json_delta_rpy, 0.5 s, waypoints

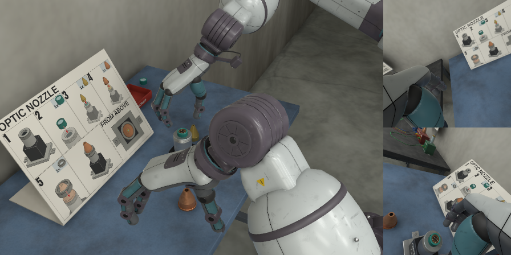R 740 50 968, 1 1 -100, 85 52 2, 60, tips 21 18 153, 33 98 154, 9 98 154. L 627 497 1096, 0 0 -100, -100 0 0, 119, tips 21 14 152, 30 -130 154, 6 -130 154. Base. Camera 465 975 1674, 21 -76 -61, -97 -24 -3

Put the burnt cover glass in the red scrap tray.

{"right": {"position": {"x": -1.0, "y": 13.8, "z": 0.0}, "rotation": {"roll": 0.3, "pitch": -0.4, "yaw": 0.0}, "thumb": {"thumb_x": 0.1, "thumb_y": 0.0, "thumb_z": 0.0}, "index": {"index_x": -0.2, "index_y": 0.3, "index_z": 0.0}, "middle": {"middle_x": 0.0, "middle_y": 0.1, "middle_z": 0.0}}, "left": {"position": {"x": -0.3, "y": -0.5, "z": 0.5}, "rotation": {"roll": 0.0, "pitch": -0.1, "yaw": 0.0}}, "base": {"forward": 0.1, "left": -0.1, "turn_left": 0.0}}
